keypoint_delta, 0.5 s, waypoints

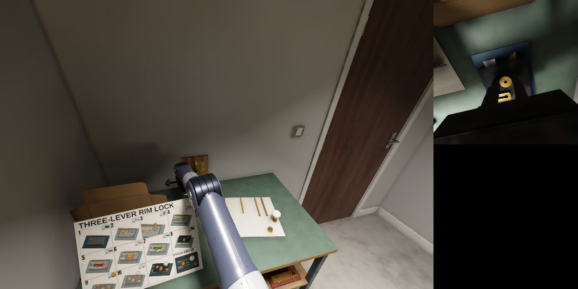R -172 717 655, 1 100 -2, -31 2 95, 29. Base. Camera 776, 0 47 88, 100 0 0

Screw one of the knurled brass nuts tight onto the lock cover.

R500500499534501538467501464 B500500500
